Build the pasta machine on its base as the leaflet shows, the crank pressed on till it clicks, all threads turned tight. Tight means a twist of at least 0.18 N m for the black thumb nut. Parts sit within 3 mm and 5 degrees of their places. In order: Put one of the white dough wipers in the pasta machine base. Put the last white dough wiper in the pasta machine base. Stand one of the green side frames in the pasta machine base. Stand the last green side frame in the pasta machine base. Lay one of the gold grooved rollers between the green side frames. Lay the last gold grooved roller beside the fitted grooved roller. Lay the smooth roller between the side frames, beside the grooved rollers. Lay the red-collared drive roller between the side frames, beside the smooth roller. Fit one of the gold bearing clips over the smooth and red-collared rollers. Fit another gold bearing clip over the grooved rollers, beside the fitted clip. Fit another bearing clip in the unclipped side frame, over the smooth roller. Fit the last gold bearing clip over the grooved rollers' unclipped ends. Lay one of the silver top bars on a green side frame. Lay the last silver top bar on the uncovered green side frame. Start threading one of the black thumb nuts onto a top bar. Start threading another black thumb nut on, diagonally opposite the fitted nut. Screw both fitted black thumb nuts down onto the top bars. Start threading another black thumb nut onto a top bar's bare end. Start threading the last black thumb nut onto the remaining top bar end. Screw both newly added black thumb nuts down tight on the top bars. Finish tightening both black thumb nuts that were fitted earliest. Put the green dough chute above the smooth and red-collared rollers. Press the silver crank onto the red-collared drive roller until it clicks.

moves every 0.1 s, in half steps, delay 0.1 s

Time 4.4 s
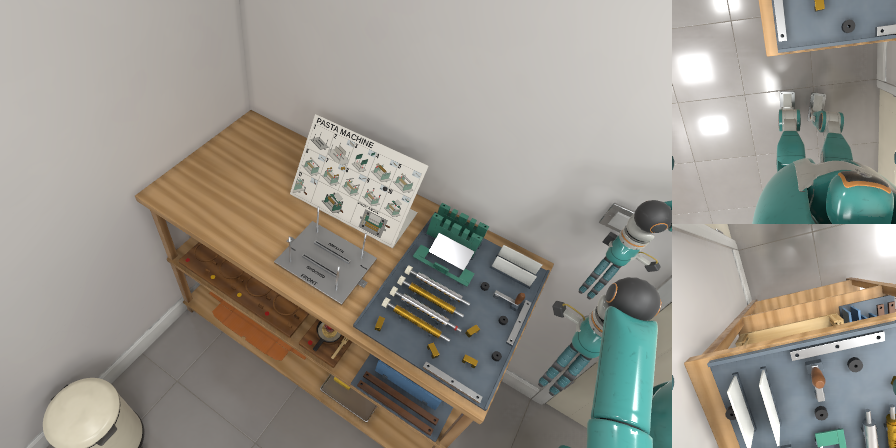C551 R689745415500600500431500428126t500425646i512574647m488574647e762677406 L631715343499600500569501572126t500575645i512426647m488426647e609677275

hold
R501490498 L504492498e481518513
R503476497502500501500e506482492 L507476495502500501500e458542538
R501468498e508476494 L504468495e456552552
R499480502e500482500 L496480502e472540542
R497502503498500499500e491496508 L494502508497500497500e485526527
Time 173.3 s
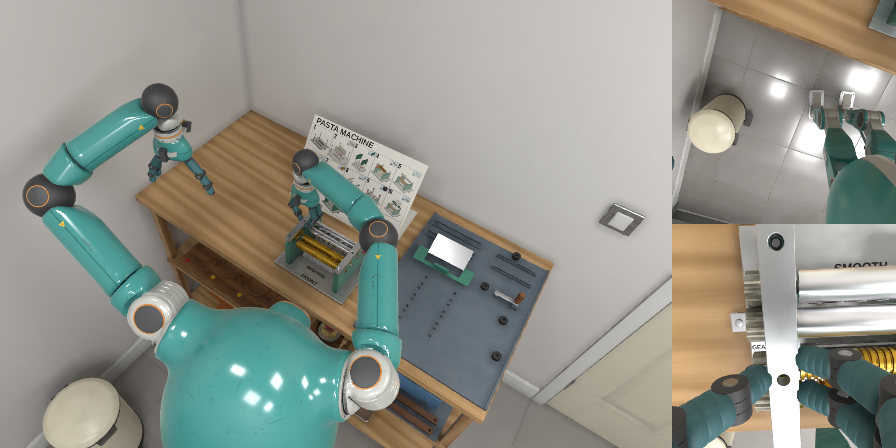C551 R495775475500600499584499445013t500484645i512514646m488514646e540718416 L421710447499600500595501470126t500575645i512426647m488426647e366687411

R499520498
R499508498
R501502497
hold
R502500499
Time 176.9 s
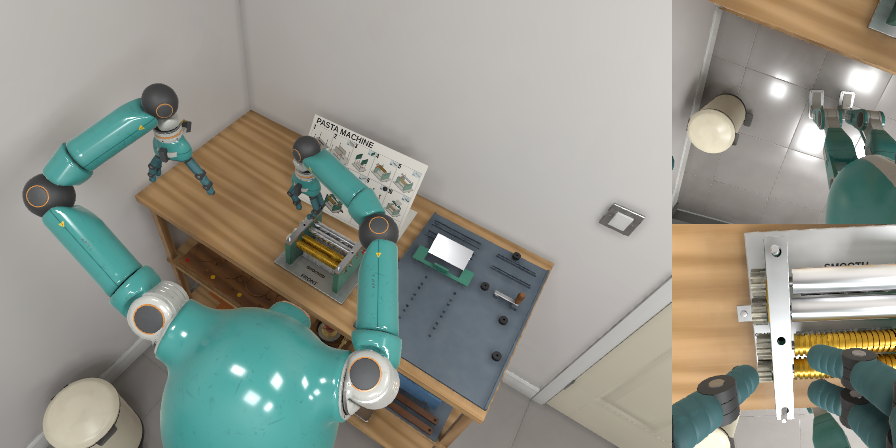C551 R495763474500600499584499445028t500476645i512522646m488521646e539712415 L421710447499600500595501470126t500575645i512426647m488426647e366687411

hold
hold
B499499503
B497496510
B494491521
B491485532
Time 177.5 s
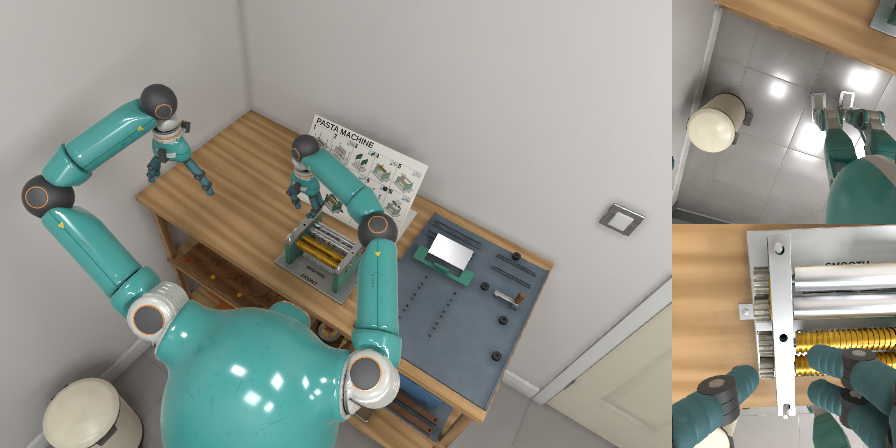C551 R494762474500600499584499446028t500476645i512522646m488521646e539711415 L420710447499600500596501471126t500575645i512426647m488426647e365687409

B489480543
B486476552
B484473560
B483470567
B482467573
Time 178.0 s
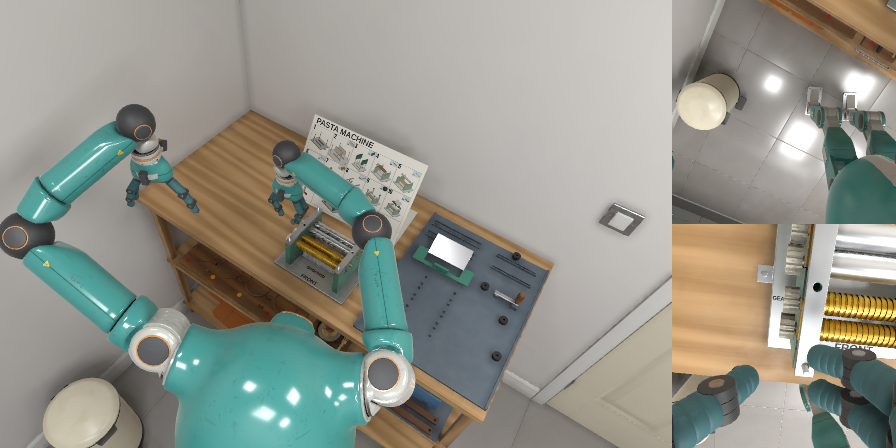C551 R481762467501600499592499461028t500476645i512522646m488521646e535711416 L412710427499600500599501487126t500575645i512426647m488426647e365687381

B481465577
B480464579
B480463580
B480464579
B481465577
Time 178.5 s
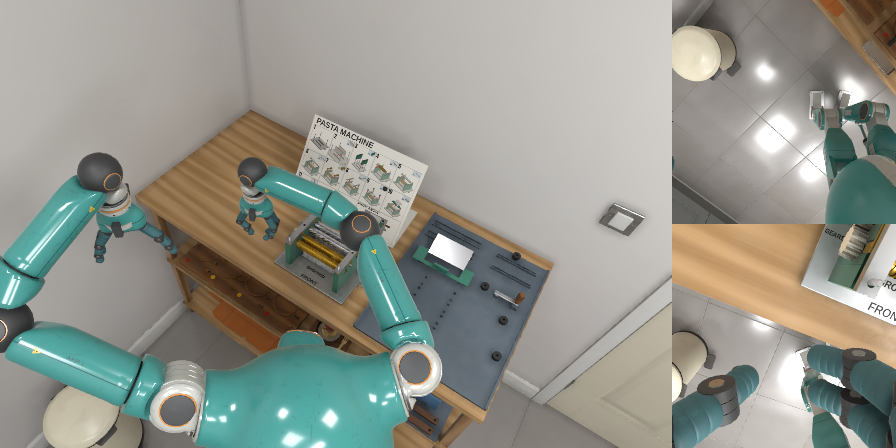C551 R462762449501600499599499488028t500476645i512522646m488521646e528711416 L408710391499600500599501516126t500575645i512426647m488426647e375687334

B482468572
B483470567
B485473559
B487477551
B489482542
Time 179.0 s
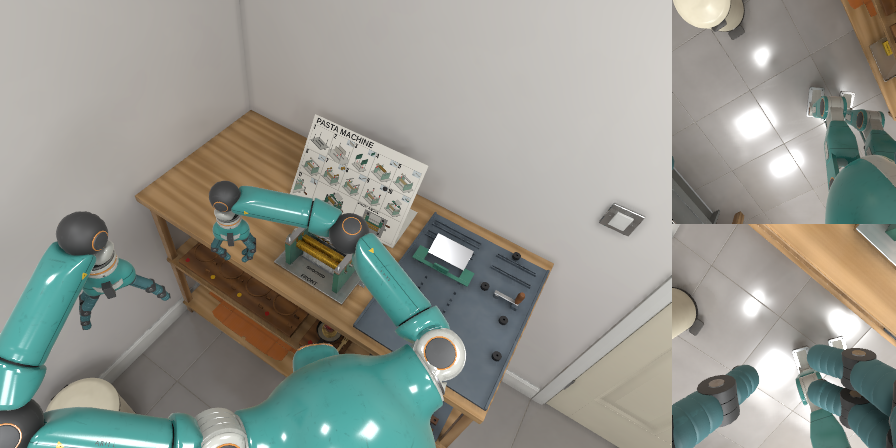C551 R449762427501600500599499517028t500476645i512522646m488521646e521711413 L413710357499600500590501543126t500575645i512426647m488426647e399687291

B491486532
B494491521
B497496509
hold
hold
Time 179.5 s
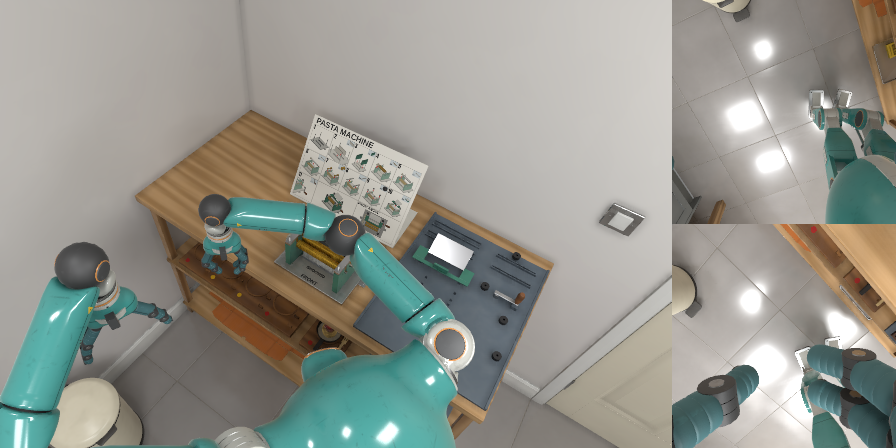C551 R447762420501600500597499525028t500476645i512522646m488521646e520711412 L416710346499600500586501550126t500575645i512426647m488426647e406687282

hold
hold
hold
hold
hold
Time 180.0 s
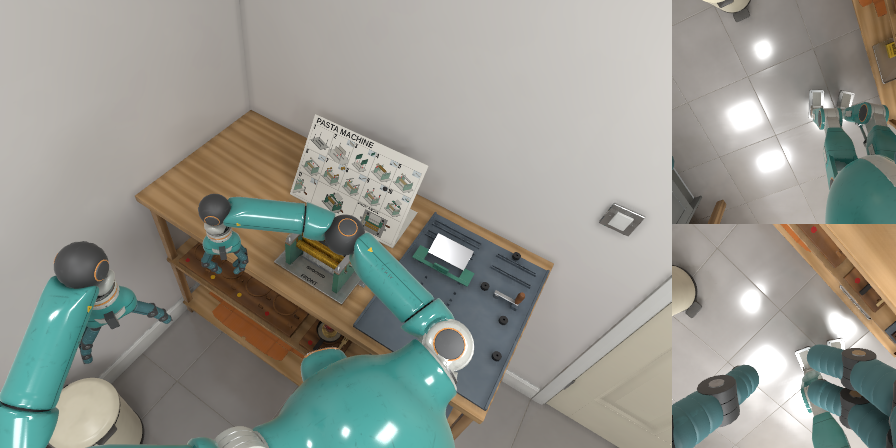C551 R446762420501600500597499525028t500476645i512522646m488521646e520711412 L416710347499600500586501550126t500575645i512426647m488426647e406687282

E499500
E486500
E461500
E437500
E429500
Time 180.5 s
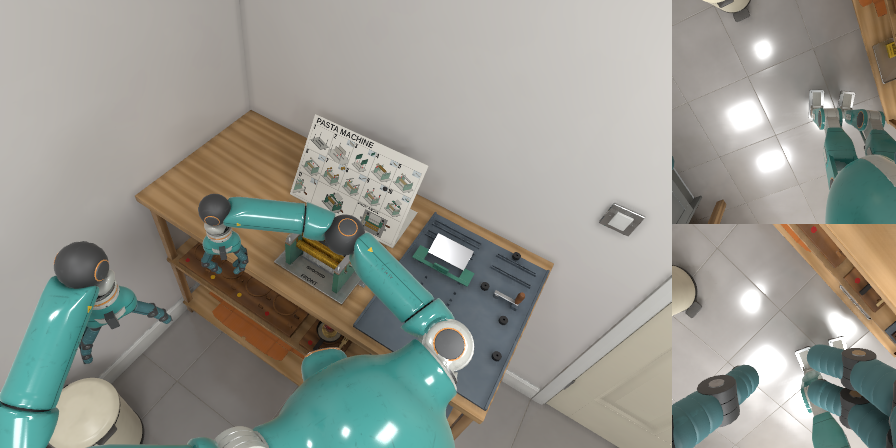C551 R446762420501600500597499525028t500476645i512522646m488521646e520711412 L416710347499600499586501550126t500575645i512426647m488426647e406687282

E444500
hold
hold
hold
hold
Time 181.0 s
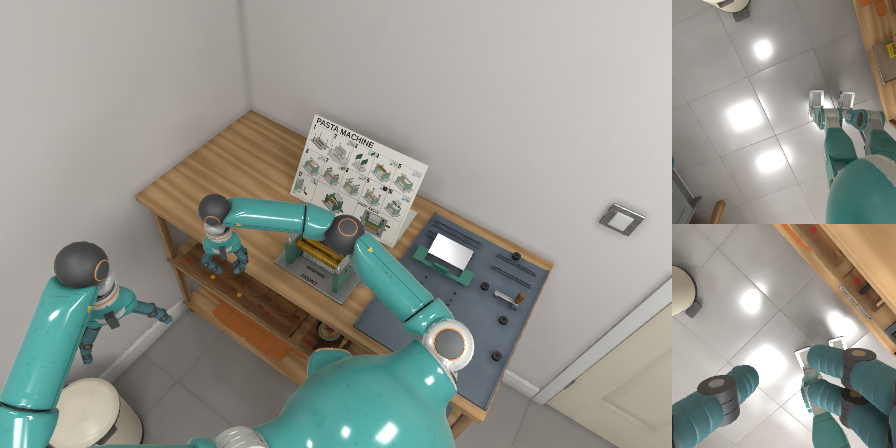C551 R446762420501600500597499525028t500476645i512522646m488521646e520711413 L416710347499600499586501550126t500575645i512426647m488426647e406687282

hold
hold
R532504501500502500500t500499500i500502500m500502500
R566510502500504500500
R592514505500506500500
R606516505500506500500
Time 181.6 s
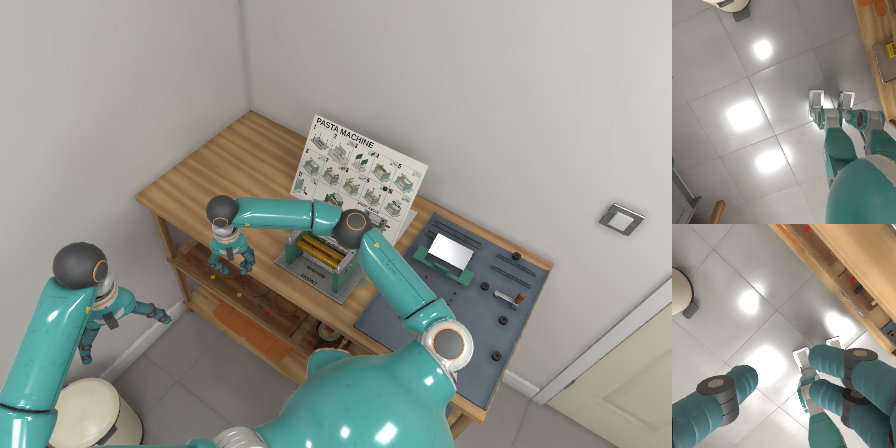C551 R455764420501600500597499523030t500476645i512523646m488523646e532711422 L416710347499600500586501550126t500575645i512426647m488426647e406687282

R610518502498506500500
R610518502498506500500
R612518502500506498500
R610518504500506498500
R610518504498508500500
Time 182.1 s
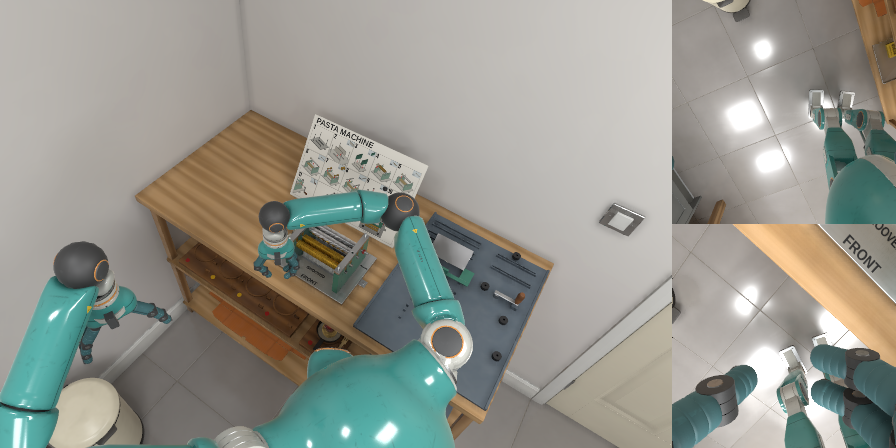C551 R482768421500600500598500518031t500476645i512523646m488523646e556711432 L416710347499600500586501550126t500575645i512426647m488426647e406687282

R610518506498508500500
R610518506500506498500e608498498
R610518508500506498500e608496490
R610516510500506498500e611500482
R610520512498506498500e611504474
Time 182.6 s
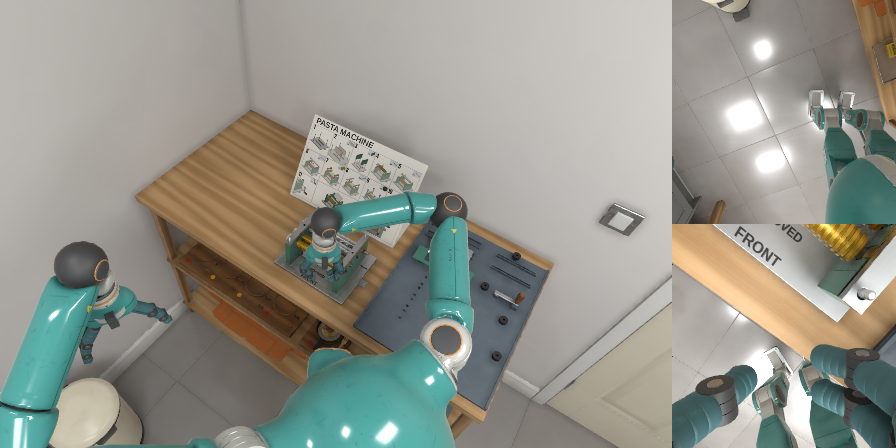C551 R515773423500600500599500510031t500476645i512523646m488523646e592712432 L416710347499600499586501550126t500575645i512426647m488426647e406687282

R609514514500506500500e609498462
R608520512500508498500e609496454
R609518514500508500500
R609516518500506500500
R609518520500506498500
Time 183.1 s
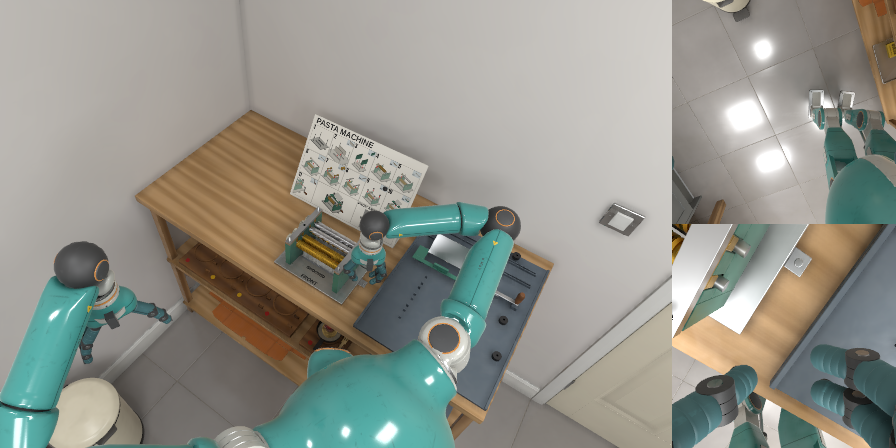C551 R541777427500600500600500504031t500476645i512523646m488523646e616711422 L416710347499600500586501550126t500575645i512426647m488426647e406687282

R609518522500508498500
R609516522500508500500
R607516525500506500500
R609518526500506498500
R607518529500506498500
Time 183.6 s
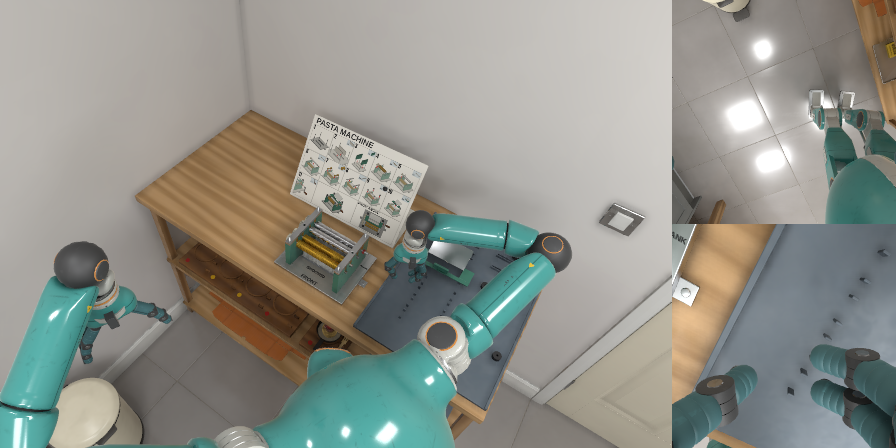C551 R574782433500600500600500498031t500476645i512523646m488523646e639707398 L416710347499600500586501550126t500575645i512426647m488426647e406687282

R605518533500508500500
R605516535500508500500e522492449
R605518537500506500500e517496459
R603518539502506500500e511498472
R601516541502506498500
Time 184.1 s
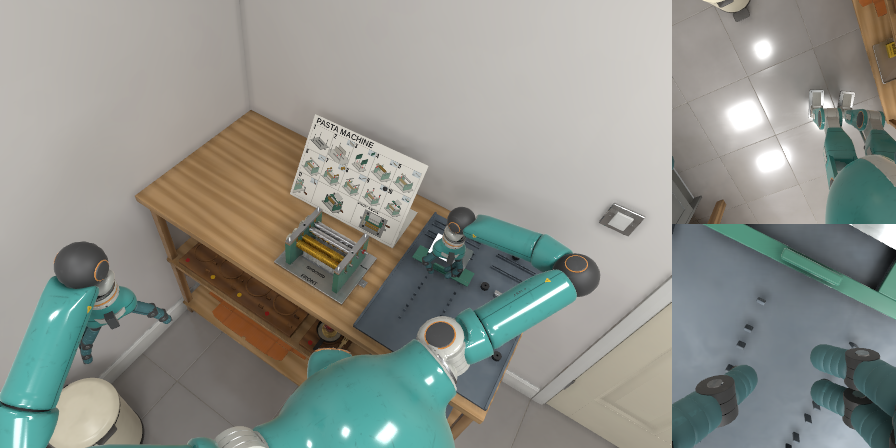C551 R602787442500600499600500491031t500476645i512523646m488523646e645705385 L416710347499600499586501550126t500575645i512426647m488426647e406687282

R601516543500508498500
R601518543500508500500
R600518545500506500500
R602518547502506498500
R600518545502506498500
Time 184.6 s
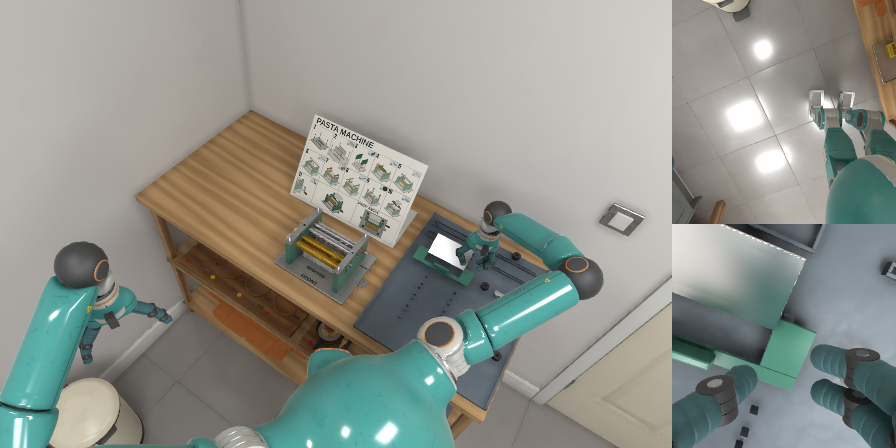C551 R627791452499600499599501485031t500476645i512523646m488523646e645705386 L416710347499600500586501550126t500575645i512426647m488426647e406687282

R600516545500506500500
R602516547500508500500
R602518545502508498500
R600518545502506498500
R589514539500506498500
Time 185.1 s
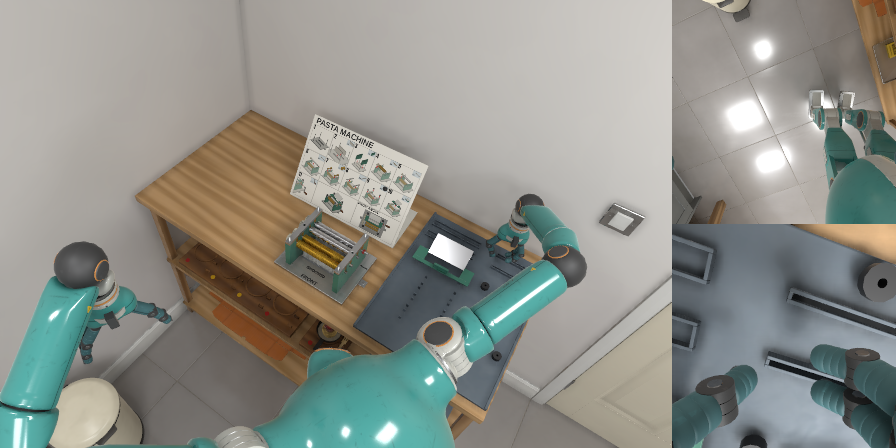C551 R654796465499600500598501479031t500476645i512523646m488523646e641710396 L416710347499600500586501550126t500575645i512426647m488426647e406687282

R571510532
R543506521502502498500
R516502507
hold
hold
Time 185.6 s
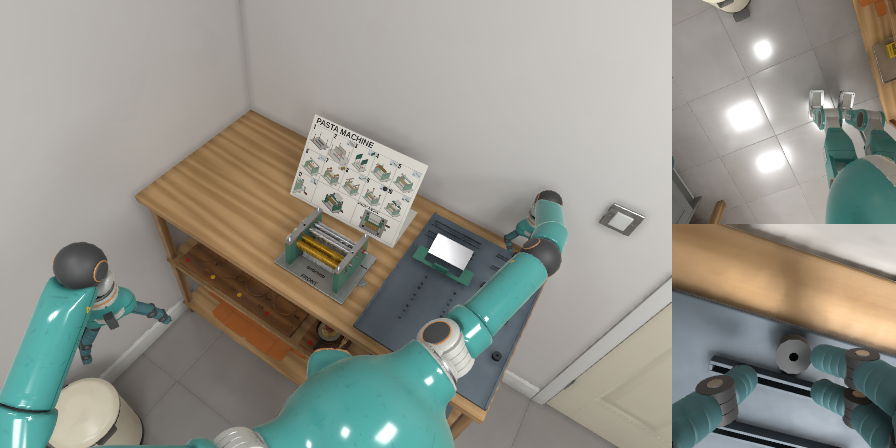C551 R669799471500600500597500477031t500476645i512523646m488523646e636719407 L416710346499600500586501550126t500575645i512426647m488426647e406687282

R506514504
R510528504
R508536502
R504534502
hold
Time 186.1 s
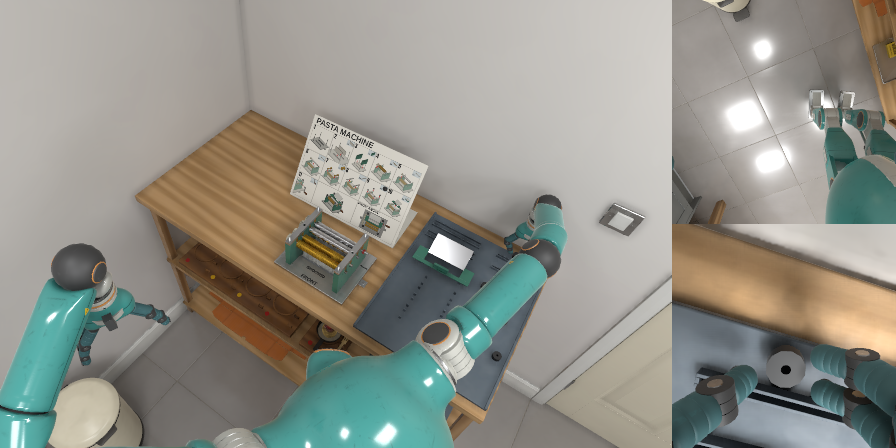C551 R670803472503600504597498477031t500476645i512523646m488523646e636720407 L416710346500600500586501550126t500575645i512426647m488426647e406687282

R500502502498500502500
hold
R500500498
hold
hold
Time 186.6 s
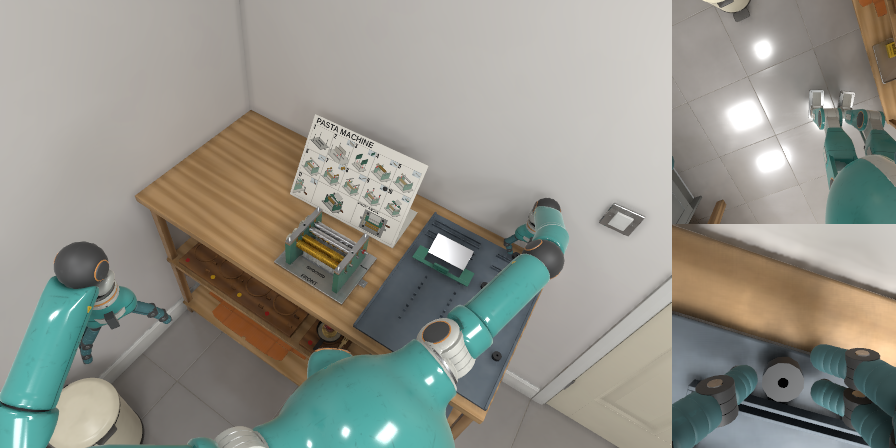C551 R671804472503600506597498477031t500476645i512523646m488523646e637719406 L416710347499600500586501550126t500575645i512426647m488426647e406687282

R490492486492502504500
R481482473488504506500
R477476469488522506500
R481478473490544504500
R490484486494572504500
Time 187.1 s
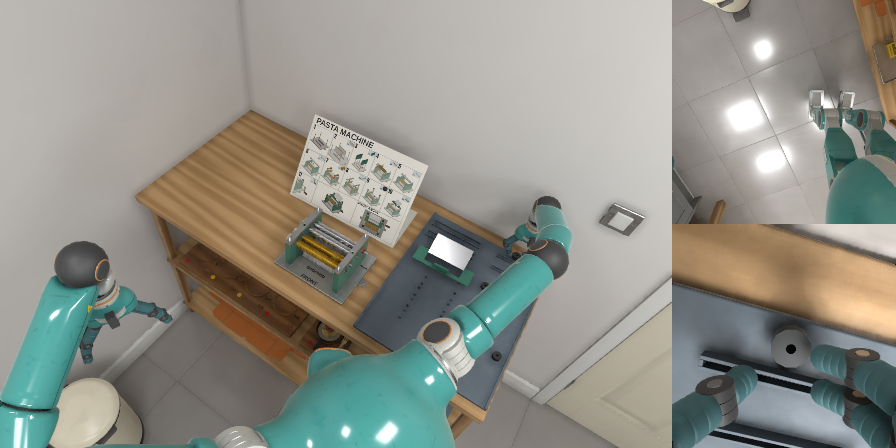C551 R667801468501600500596499471031t500476645i512523646m488523646e638716404 L416710347499600499586501550126t500575645i512426647m488426647e406687282

R500492498498594502500
R504496504498604500500
R504496506498606498500
R504496506498606498500
R504498506500606498500
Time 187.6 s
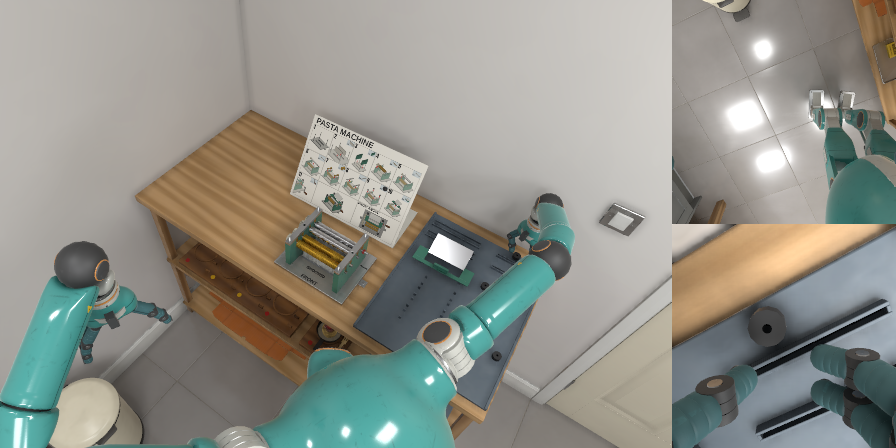C551 R667798467499600498534498406031t500476645i512523646m488523646e638716403 L416710347499600499586501550126t500575645i512426647m488426647e406687282

R506500508500606498500
R508500508498608498500
R510500508498606498500
R510500510500606498500
R508500510500606498500
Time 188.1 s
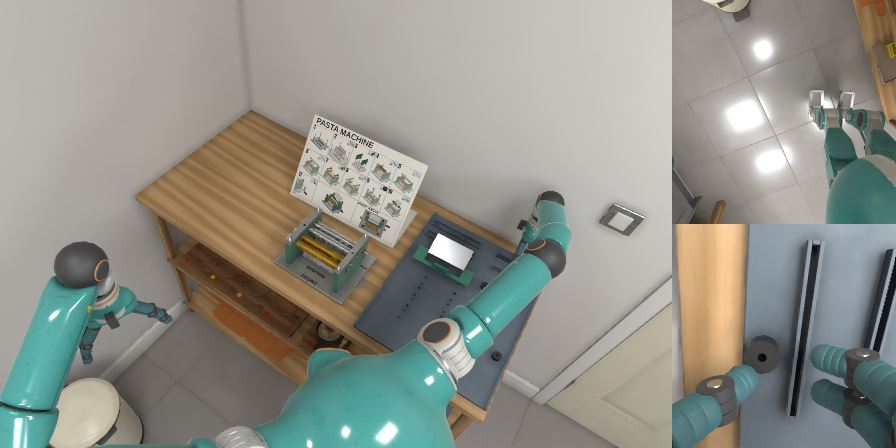C551 R669798468499600498449498414031t500476645i512523646m488523646e637718406 L416710347499600499586501550126t500575645i512426647m488426647e406687282

R506502508500606500500e489508516
R506502504498608500500
R504500504498606498500
R504502502498604498500 L500500500
R504502504500604498500
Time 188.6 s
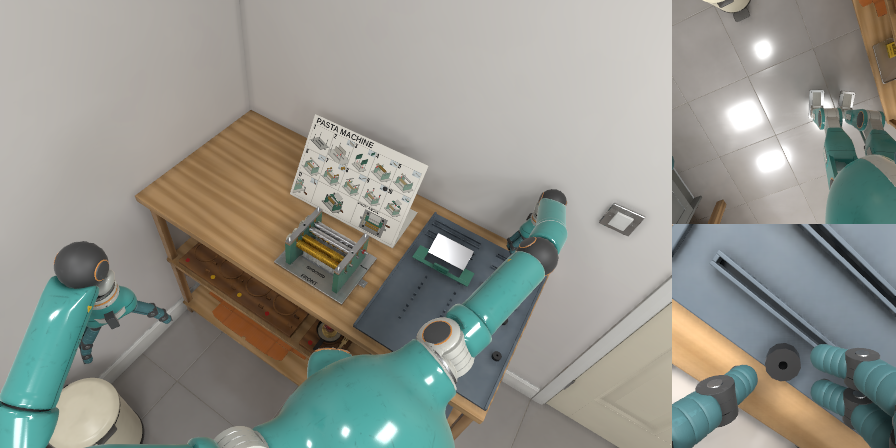C551 R670798470499600498400499494031t500476645i512523646m488523646e635720409 L416710347499600499586501550126t500575645i512426647m488426647e406687282

R504502504500594498500
R502502504498576498500
R502502502498544500500
R500500500500516500500
hold
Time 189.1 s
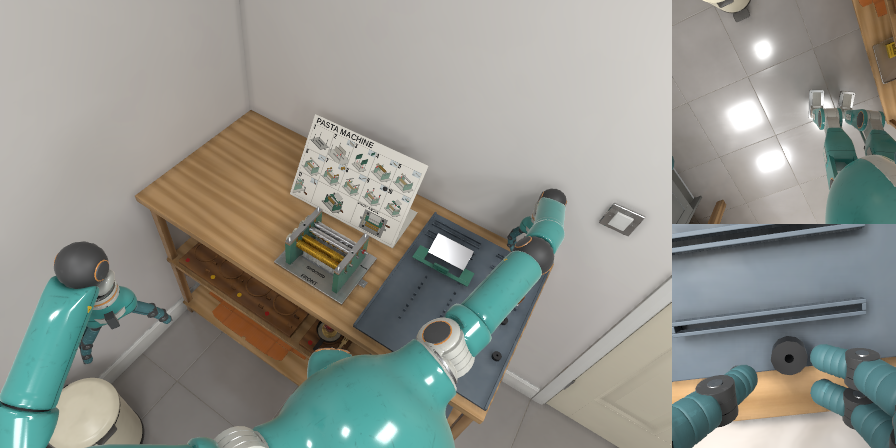C551 R671798471499600498422501563031t500476645i512523646m488523646e634722411 L416710347499600499586501550126t500575645i512426647m488426647e406687282

hold
R498518500502500500500
R496534500
R496534500
R500526500
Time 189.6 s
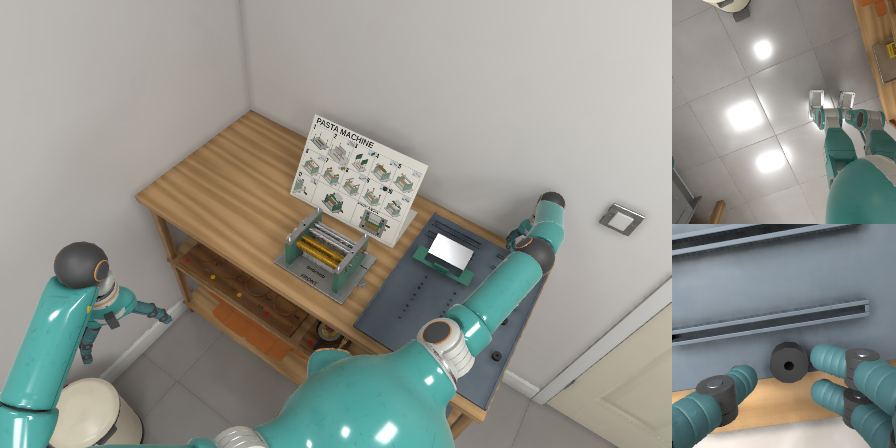C551 R671802471499600499423500564031t500476645i512523646m488523646e634722410 L416710347499600499586501550126t500575645i512426647m488426647e406687282

R500514500
R500506500
hold
hold
Rt500505500i500496500m500496500
hold
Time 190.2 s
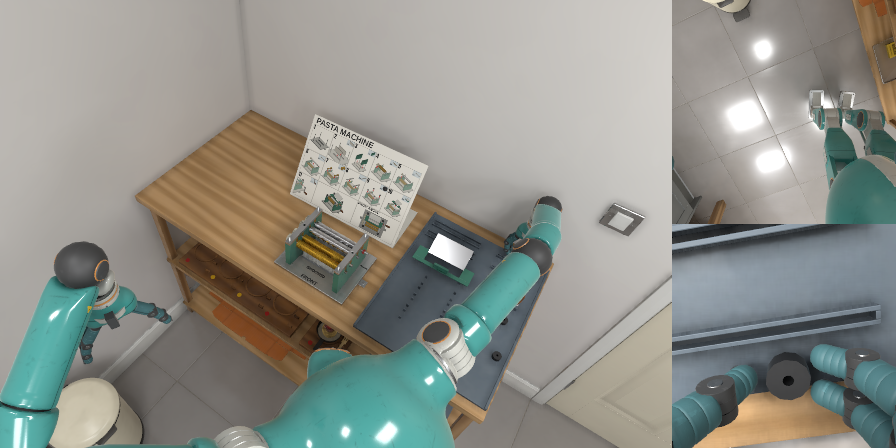C551 R671805471499600499423500564031t500476645i512523646m488523646e634724411 L416710347499600500586501550126t500575645i512426647m488426647e406687282

Rt500505500m500496500
Rt500505500i500496500m500496500
Rt500505500i500496500m500496500
Rt500501500i500496500m500499500
Rt500501500i500501500
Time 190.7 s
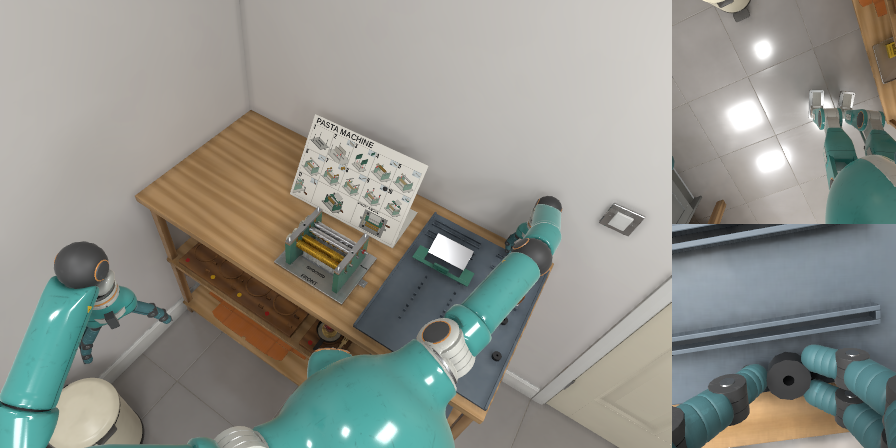C551 R671805471499600499423500564019t500482646i512518646m488519647e634724411 L416710347499600499586501550126t500575645i512426647m488426647e406687282

Rt500509496i500495498m500494498
Rt500517493i500490496m500488496
Rt500519492i500487495m500485495
R494486496502494500500t500517493
R484460493502484500500t500516493i500487496
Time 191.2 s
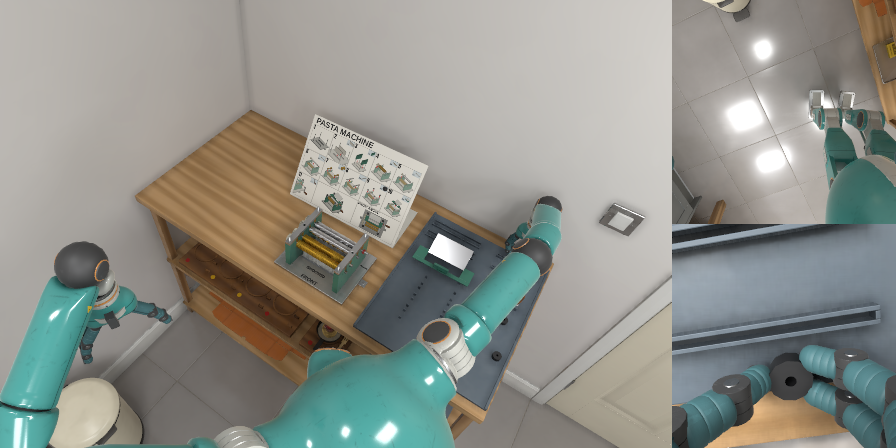C551 R670805471499600499422500563016t500485645i512517646m488519646e634723410 L416710347499600499586501550126t500575645i512426647m488426647e406687282

R465452481500464500500m500485494
R443466468500440500500
R427480460500424500500
R414482455500412500500
R406482451500406500500e528474435
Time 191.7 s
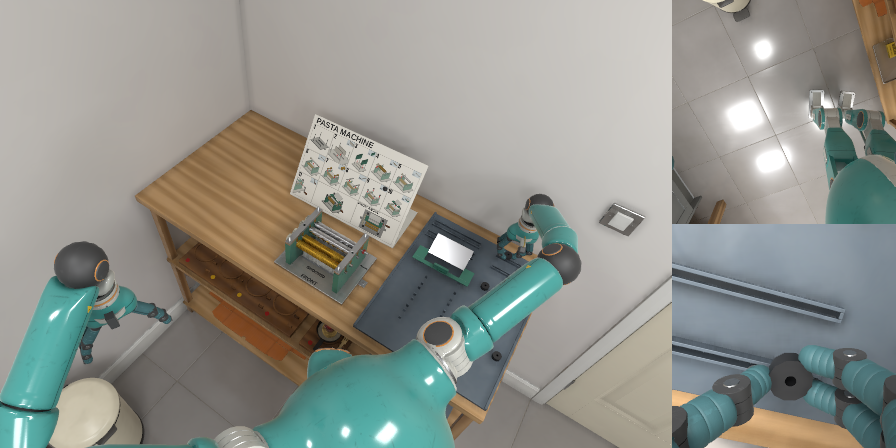C551 R657796464500600500402500520015t500485645i512517646m488518646e641711398 L416710347499600499586501550126t500575645i512426647m488426647e406687282

R402480447500402502500t500518492i500486495m500484494e526484439
R400482447498400502500t500519491i500485494m500483493
R398482451498398500500
R396480455498398500500
R397480461500396502500
